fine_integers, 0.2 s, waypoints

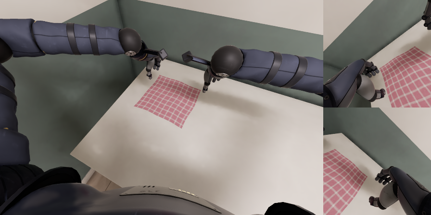R 529 -122 161, 3 0 -100, 97 -23 3, 50, tips 15 14 124, 21 79 125, 4 80 125, -13 80 122, -28 82 109. L 578 112 157, 3 0 -100, -96 28 -3, 50, tips 15 -15 124, 21 -79 125, 4 -79 125, -13 -80 121, -28 -82 109. Base. Head 8 56. Camera 121 10 555, 55 8 -83, 14 -99 0
52866,-12151,16079,24446,19359,343,5009,1472,1431,12411,2098,7930,12534,411,7950,12540,-1262,7987,12172,-2762,8177,10918,57803,11235,15686,-18751,24935,-335,4956,1508,-1451,12423,2087,-7909,12548,407,-7904,12534,-1254,-7987,12145,-2788,-8171,10946,0,0,0,1410,9763

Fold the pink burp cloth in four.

52408,-10241,13441,25121,18571,167,5003,1481,1464,12411,2093,7890,12530,415,7910,12535,-1259,8016,12174,-2777,8135,10899,58590,12166,12941,-18717,24999,-357,4957,1517,-1478,12423,2083,-7869,12544,411,-7866,12531,-1251,-8004,12145,-2791,-8189,10944,22,0,-4,1442,9777
